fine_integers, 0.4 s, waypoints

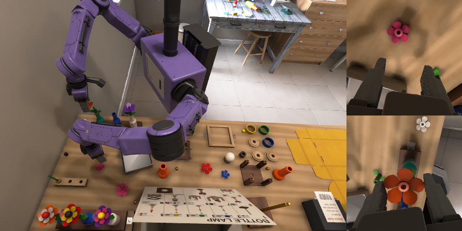R 466 -15 224, 11 -2 -99, -20 -98 0, 54. L 492 179 90, 0 0 -100, 1 -100 0, 52. Base. Camera 382 580 833, -32 -49 -81, -87 48 5
46588,-1515,22365,31119,-3153,1772,5440,49167,17855,9027,31394,188,-76,5214,0,0,0

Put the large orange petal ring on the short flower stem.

46477,-1589,22387,31079,-3220,1689,5292,52005,19580,5834,31416,713,50,5214,2,0,-1
